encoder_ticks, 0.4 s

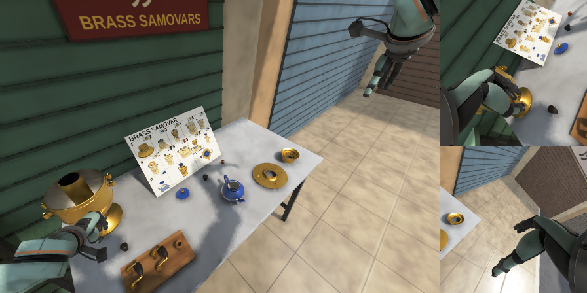R joints 123 83 -97 85 -142 120 -141, 520 -440 534, 1 0 -100, 50 -87 1, 81, tips 13 -10 103, 18 89 104, 3 90 105. L joints 16 72 -35 137 39 -86 100, 406 298 183, 17 6 -98, -97 -13 -18, 15, tips 11 -20 104, 19 -49 106, 4 -48 105. Torso joints 274. Base. Camera 130 -9 693, 77 -9 -63, -10 -99 1
3448,2997,943,3019,429,3412,441,81,13,-10,103,18,89,104,3,90,105,2229,2869,1654,3602,2497,1067,3184,15,11,-20,104,19,-49,106,4,-48,105,274,0,0,2048

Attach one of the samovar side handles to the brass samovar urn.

3448,2997,943,3019,429,3412,441,81,13,-10,103,18,89,104,3,90,105,2261,2941,1576,3599,2499,1318,2917,16,11,-21,104,18,-49,106,4,-48,105,274,0,0,2048
